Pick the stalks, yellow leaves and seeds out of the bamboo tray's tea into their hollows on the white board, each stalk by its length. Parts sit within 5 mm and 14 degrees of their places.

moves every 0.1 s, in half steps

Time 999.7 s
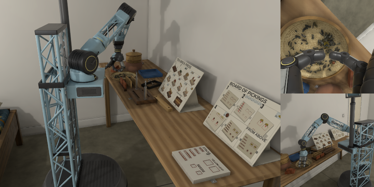C524 R450686790496600501416496554008t500483658i530622660m500514660r470624657e476553695

hold
R498500499502492501500t500498500m500502500
R496500499505484503500t500494500m500506500
R495502497503480503500t500491500m500509500
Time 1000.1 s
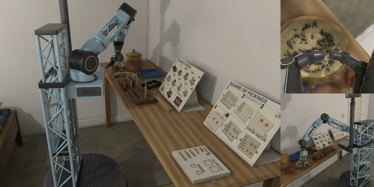C524 R449686790495600503413495549012t500481658i530622660m500516660r470624657e477553695

R495502497501482502500t500489501m500511500
R494502500501482502500t500488502m500511500
R494500500502482501500t500488501m500511500
R495500497503484503500t500488504m500511505
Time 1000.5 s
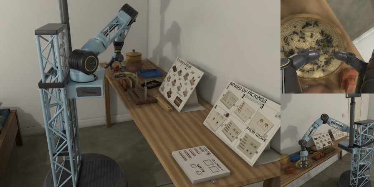C524 R448687790494600503407493537037t500469659i530622660m500529660r470624657e479555694

R493502498501484504500t500488509m500512510
R496502499501484502500t500488514m500512514
R496502499501482502500t500490513m500506511
R496500499501482502500m500504507
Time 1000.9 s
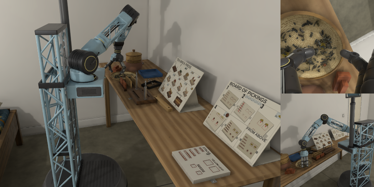C524 R447687789492600503404491525067t500454672i530622660m500544674r470624657e481557694

R496500499501484504500t500498503
R496502499501484504500
R497502497501482502500
R495502497501482502500
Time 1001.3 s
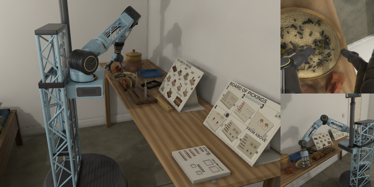C524 R446688789489599502401489513072t500451676i530622660m500546677r470624657e484559694

R494502500501484502500
R496502499501484502500
R496502499499484502500
R493500498499482502500
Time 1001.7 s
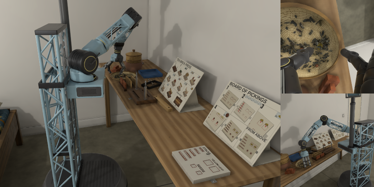C524 R445688789488599500401488501071t500452675i530622660m500546677r470624657e485561694

R493502498501482502500
R493502498501484504500
R493504498501486504500
R496508499501490502500
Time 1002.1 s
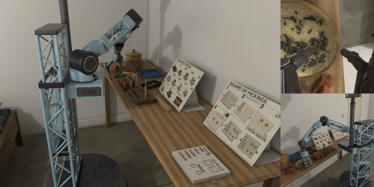C524 R443689789486599499402486489071t500452675i530622660m500546677r470624657e487564694

R498514501
R500516500
R500516500
R493508498
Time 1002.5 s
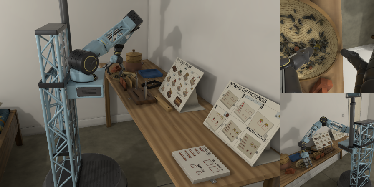C524 R443692789486599499402485487071t500452675i530622660m500546677r470624657e487566695

R487502497
R482500497
R482500497
R482500497e497504505
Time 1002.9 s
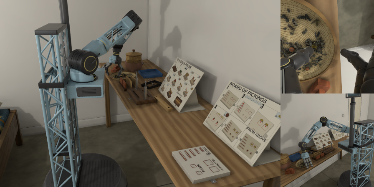C524 R440692788486599499402486487071t500452675i530622660m500546677r470624657e485565696

R485498498
R484500496
R482498497
R482498497
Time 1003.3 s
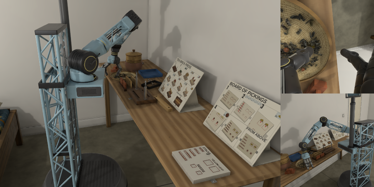C524 R436692788486599499402486487071t500452675i530622660m500546677r470624657e485565697

R485498498
R483500498
R483498498
R489490497
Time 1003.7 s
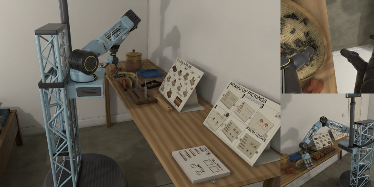C524 R433692787486599499402486487071t500452675i530622660m500546677r470624657e483565697

R498480499
R506470500499500498500
R513468503
R530474504500500492500
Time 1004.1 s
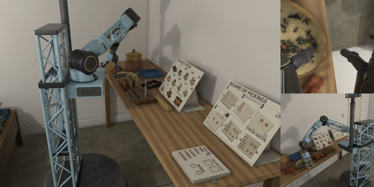C524 R434687788487599499402487487071t500452675i530622660m500546677r470624657e483561696

R549482505501500487500
R556490507502500485500
R554494506502500485500
R545498504501500489500
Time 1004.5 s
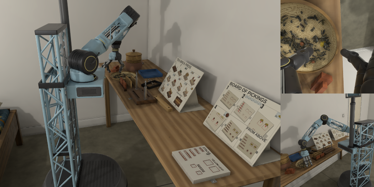C524 R445685789496600500401496487071t500452675i530622660m500546677r470624657e481558695

R535498505502500491500
R521500502
R506498500
hold
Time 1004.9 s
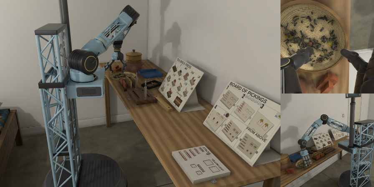C524 R449684789499600500401499487071t500452675i530622660m500546677r470624657e481557694

hold
hold
R500500500
hold
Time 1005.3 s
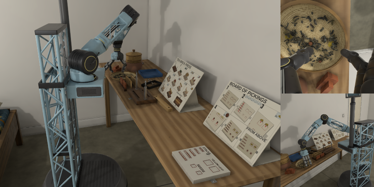C524 R449684789500600500401500487071t500452675i530622660m500546677r470624657e481557694

hold
hold
hold
hold
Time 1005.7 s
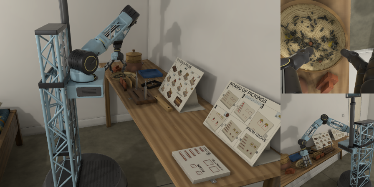C524 R449684789500600500401500487071t500452675i530622660m500546677r470624657e481557694

hold
hold
hold
hold
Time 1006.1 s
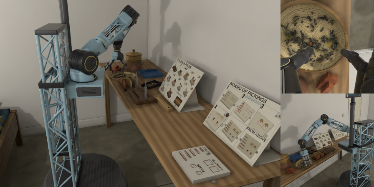C524 R449684789500600500401500487071t500452675i530622660m500546677r470624657e481557694

hold
hold
hold
hold
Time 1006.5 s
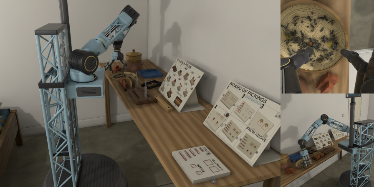C524 R449684789500600500401500487071t500452675i530622660m500546677r470624657e481557694

hold
hold
R500492500498518501500
R502484499499540502500
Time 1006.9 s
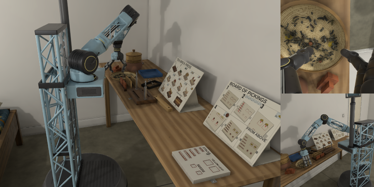C524 R450684789499600500400499491071t500452675i530622660m500546677r470624657e481557695

R502484499501560504500e492482494
R504490499501570504500
R504496501501574504500
R502494501501574504500
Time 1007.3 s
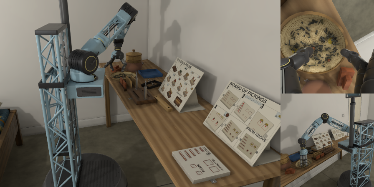C524 R450682790497600502407497538071t500452675i530622660m500546677r470624657e478552694

R504496499501574504500
R504496501503574503500
R502498501503574503500
R502498501503572503500
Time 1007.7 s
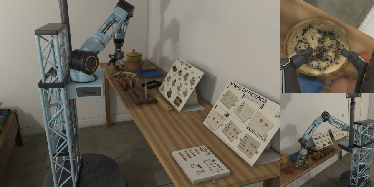C524 R451681790497600505440494580071t500452675i530622660m500546677r470624657e472547693

R504500501503572503500
R504500501504574501500
R502500501504574501500
R500502500504574499500
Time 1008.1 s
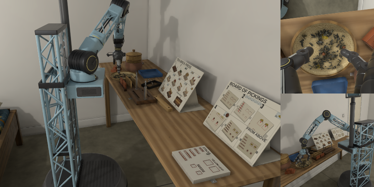C524 R452681791499600510489490599071t500452675i530622660m500546677r470624657e464541694

R502504499504574499500e450480508
R500504500504574499500
R502504501503574497500
R501504502503574497500
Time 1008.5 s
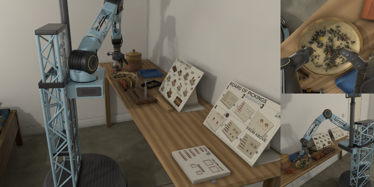C524 R452682791505599511542488590071t500452675i530622660m500546677r470624657e453538696

R499506502503574495500
R500508500503570495500
R500516500503556495500
R500524500501540498500
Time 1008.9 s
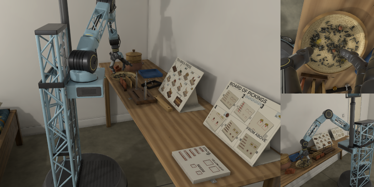C524 R452684791512599509579485559071t500452675i530622660m500546677r470624657e440538700

R502534499499520498500
R499536498
R499530498
R499520498
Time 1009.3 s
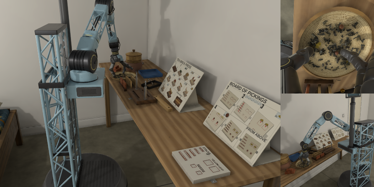C524 R453690791514599508584484552071t500452675i530622660m500546677r470624657e438542703

R500514500
R498512501
R500508500
R500506500
